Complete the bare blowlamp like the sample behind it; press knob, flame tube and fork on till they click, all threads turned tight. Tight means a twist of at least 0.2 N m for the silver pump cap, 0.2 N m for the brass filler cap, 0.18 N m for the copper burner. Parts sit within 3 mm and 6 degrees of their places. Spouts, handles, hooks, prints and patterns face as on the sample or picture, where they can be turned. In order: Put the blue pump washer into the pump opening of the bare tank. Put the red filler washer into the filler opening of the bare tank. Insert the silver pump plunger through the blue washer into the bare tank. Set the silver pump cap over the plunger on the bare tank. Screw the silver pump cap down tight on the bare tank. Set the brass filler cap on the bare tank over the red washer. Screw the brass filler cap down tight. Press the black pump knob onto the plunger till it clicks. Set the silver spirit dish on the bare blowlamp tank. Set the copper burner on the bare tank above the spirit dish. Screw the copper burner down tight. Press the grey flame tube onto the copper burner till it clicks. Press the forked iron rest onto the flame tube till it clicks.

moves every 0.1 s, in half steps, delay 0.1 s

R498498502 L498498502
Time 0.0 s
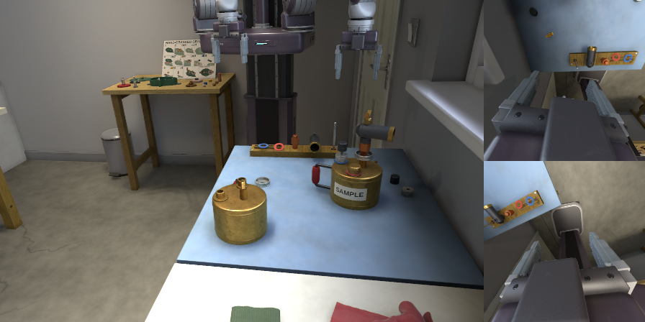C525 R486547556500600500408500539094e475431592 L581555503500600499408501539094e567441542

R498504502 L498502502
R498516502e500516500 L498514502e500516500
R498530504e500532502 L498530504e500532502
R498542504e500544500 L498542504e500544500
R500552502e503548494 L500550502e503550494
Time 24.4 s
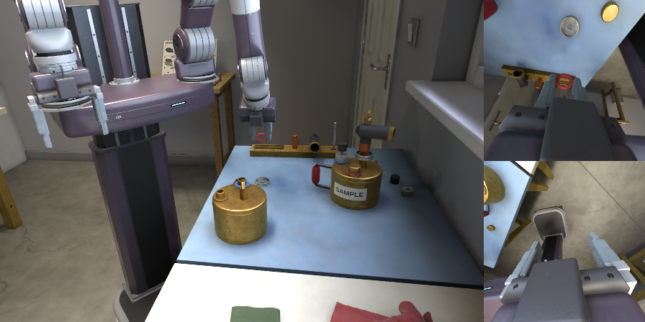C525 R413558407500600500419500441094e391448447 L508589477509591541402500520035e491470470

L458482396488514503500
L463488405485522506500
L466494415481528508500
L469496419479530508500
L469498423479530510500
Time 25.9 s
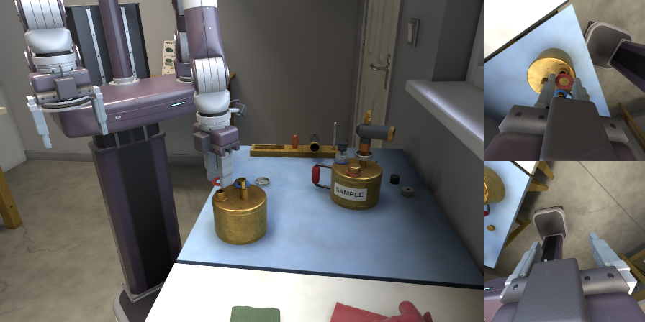C525 R413558406500600500419500441094e391448447 L482590414500600501434499575035e474476453

R498498504
hold
hold
hold
hold
hold
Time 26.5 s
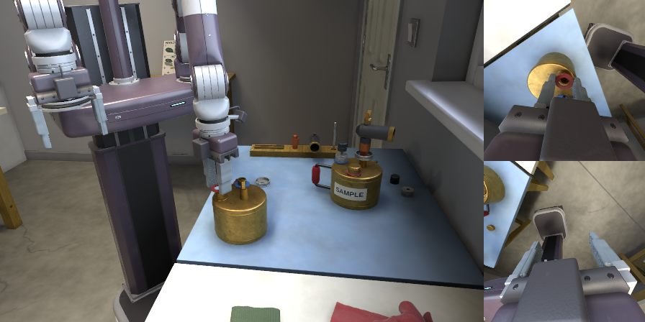C525 R413558406500600500419500441094e391448448 L482593413500600500434500575035e474478452

L500498504
L501498506
hold
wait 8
L500500502
L502502502
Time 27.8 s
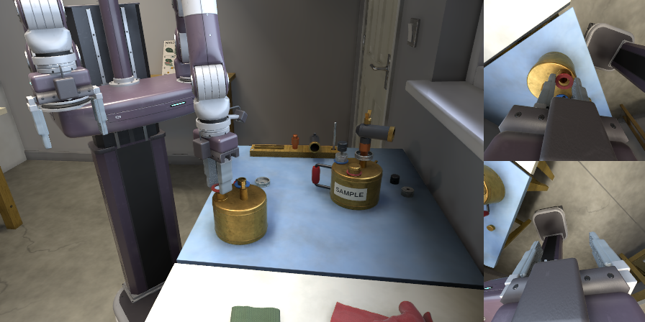C525 R413558406500600500419500441094e391448448 L482593413500600500434500575035e474478452

L502504504
hold
L498502502
L498506502
L500510502
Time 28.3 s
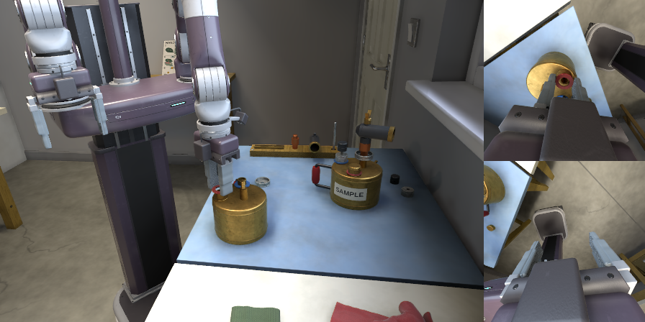C525 R413558407500600500419500441094e391448448 L482594413500600500434500575035e474479452

L500510502
L500510502
L498510504
L498510504
L500508502
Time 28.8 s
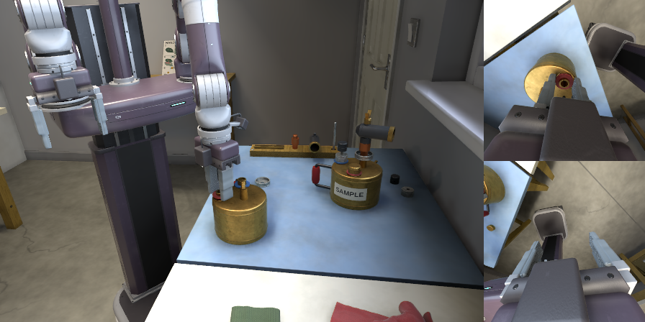C525 R413558406500600500419500441094e391448448 L482597413500600500434500575035e474481450

L500504502
hold
hold
L500500502500500500510
hold
hold
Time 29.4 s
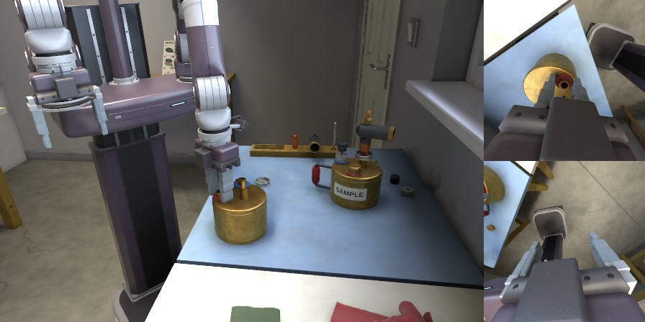C525 R413558406500600500419500441094e391448447 L482598413500600500434500575045e474482450

hold
L498492502
L498478502
L503460506
L510442515
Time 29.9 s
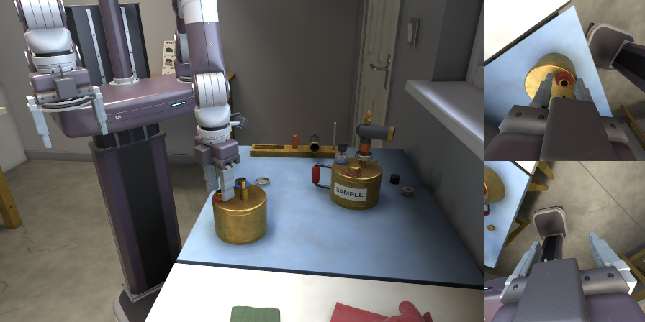C525 R413558406500600500419500441094e391448448 L482595413500600500434500575045e474480451

L521432528
L542440550
L560454568500500502478
L569470581
L572484587502500500500
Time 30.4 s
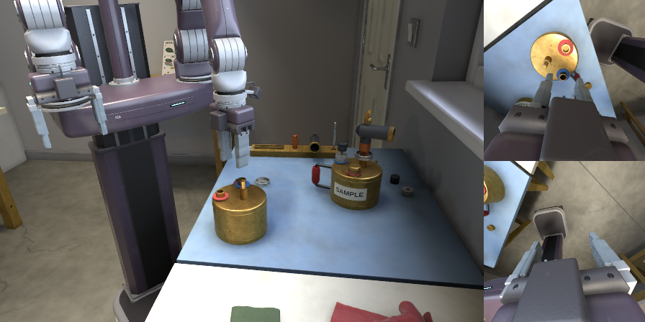C525 R413558407500600500419500441094e391448447 L492581425499600499434500575045e478468462

L574494586
L574498586
L574500588
L574502588
L574502586
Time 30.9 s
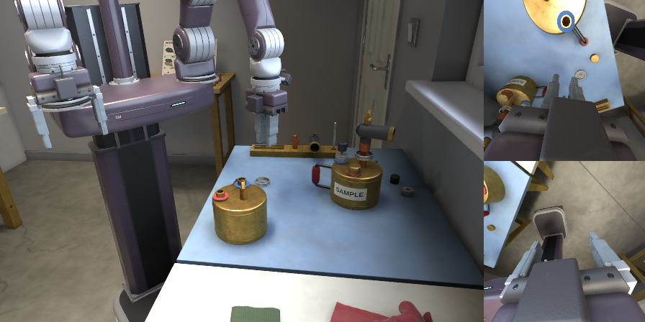C525 R413558407500600500419500441094e391448447 L512580447499600499434500575023e489463475

L574502586
L574500586
L574500586
L576500588
L576502588
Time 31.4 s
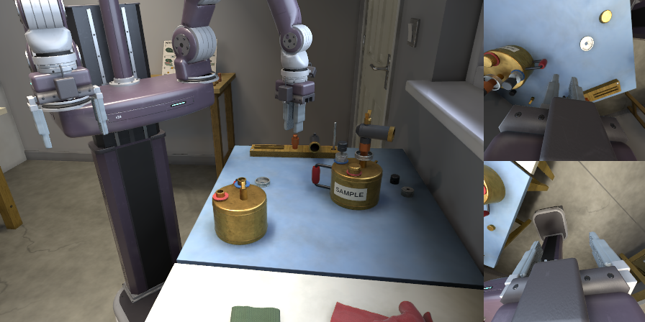C525 R413558407500600500419500441094e391448447 L532580470499600500434500575023e501463488

L574502588502502498500
L574500586
L576500586
L576500586
L574502586
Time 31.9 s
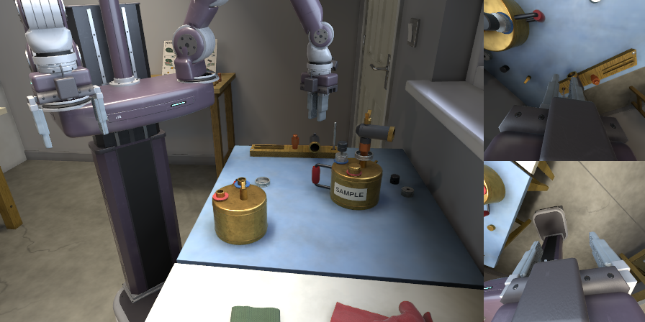C525 R413557407500600500419500441094e391448447 L553581493500600500435500576023e512466501

L574506584500500500500
L567514577
L556522566
L537530544
L519534522
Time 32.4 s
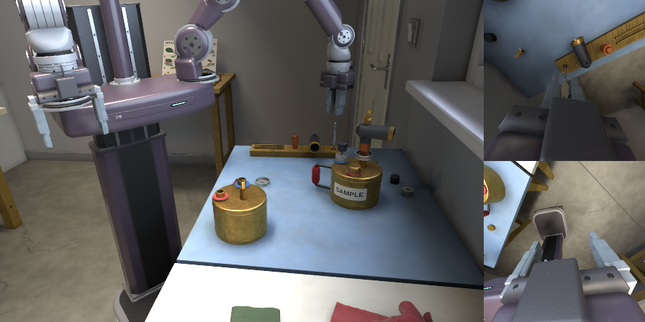C525 R414557407500600500419500441094e391448448 L570585513499600499435500576023e522475513

L505524509
L500512504
hold
L498500500
hold
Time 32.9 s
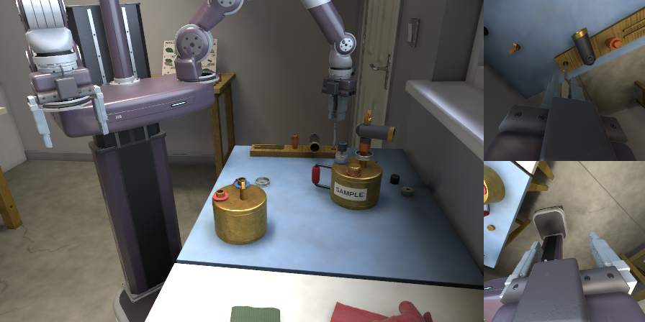C525 R414557407500600500419500441094e391448447 L572590515499600500435500576023e526480514

hold
hold
hold
L496496498
L494496497
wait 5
L498498500
hold
hold
L497506506500500498500
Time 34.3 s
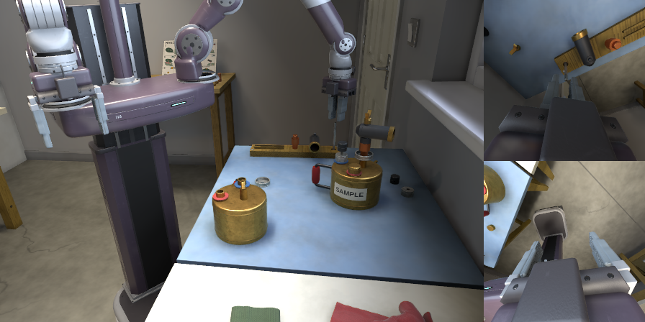C525 R414557407500600500419500441094e391448448 L572589514499600500435500576023e526480514

L497516512
L497526510
L498532504
L498528500
L498518498
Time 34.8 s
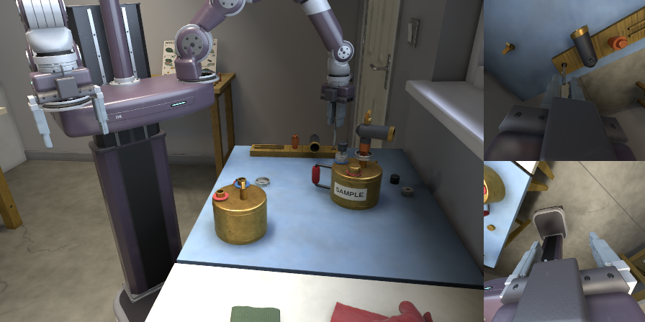C525 R413557407500600500419500441094e391448448 L571595516500600500435500576023e528483515

hold
L496500500
hold
L498498500500500500477
hold
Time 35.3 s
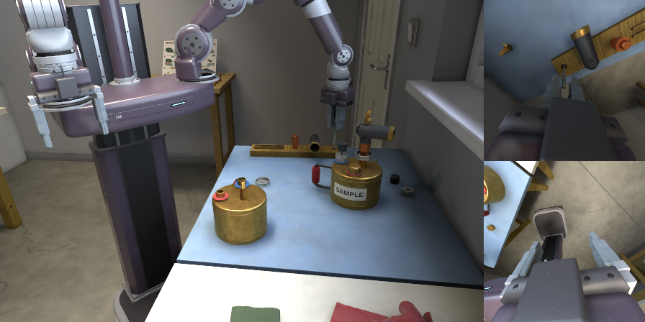C525 R414557407500600500419500441094e391448447 L571598516500600500435500576023e529485515

hold
hold
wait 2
L496480500
L496460498
L489444489
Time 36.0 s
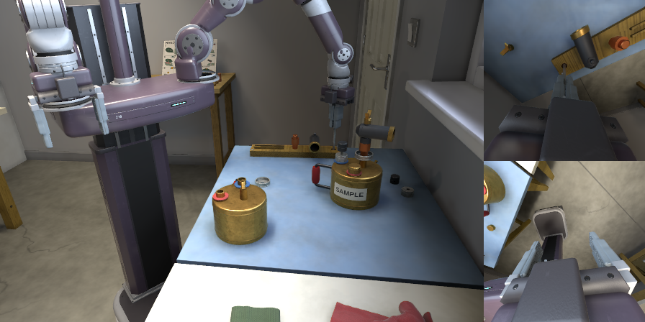C525 R414557407500600500419500441094e391448448 L571595516500600500435500576006e528484515

L477436476
L459442454
L441454436
L431466423
L429474421
